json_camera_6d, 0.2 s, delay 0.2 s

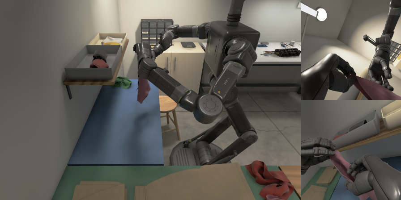R -13 -207 1068, 3 81 -58, -100 2 -3, 18, tips 15 31 124, 21 64 125, 4 65 125, -13 65 122, -28 67 109. L -49 -248 995, -37 -7 93, -21 98 -1, 0, tips 14 -43 122, 22 -54 125, 4 -54 125, -13 -50 121, -28 -52 109. Base. Camera 1538, 0 -84 -55
{"right": {"position": [-0.013, -0.207, 1.068], "rotation": [0.011, -0.582, -0.813, -0.999, 0.018, -0.027], "gripper": 0.018, "thumb": [0.015, 0.031, 0.124], "index": [0.021, 0.064, 0.125], "middle": [0.004, 0.065, 0.125], "ring": [-0.013, 0.065, 0.122], "little": [-0.028, 0.067, 0.109]}, "left": {"position": [-0.049, -0.248, 0.995], "rotation": [0.904, 0.202, 0.376, -0.214, 0.977, -0.010], "gripper": 0.000, "thumb": [0.014, -0.043, 0.122], "index": [0.022, -0.054, 0.125], "middle": [0.004, -0.054, 0.125], "ring": [-0.013, -0.050, 0.121], "little": [-0.028, -0.052, 0.109]}, "base": [0.000, 0.000, 0.000]}

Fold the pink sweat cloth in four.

{"right": {"position": [-0.011, -0.193, 1.047], "rotation": [-0.016, -0.582, -0.813, -0.999, -0.017, 0.032], "gripper": 0.018, "thumb": [0.015, 0.030, 0.124], "index": [0.021, 0.064, 0.125], "middle": [0.004, 0.064, 0.125], "ring": [-0.013, 0.065, 0.122], "little": [-0.028, 0.067, 0.109]}, "left": {"position": [-0.050, -0.248, 0.995], "rotation": [0.904, 0.202, 0.376, -0.215, 0.977, -0.010], "gripper": 0.000, "thumb": [0.016, -0.051, 0.119], "index": [0.021, -0.047, 0.123], "middle": [0.004, -0.053, 0.124], "ring": [-0.013, -0.050, 0.121], "little": [-0.028, -0.052, 0.109]}, "base": [0.000, 0.000, 0.000]}
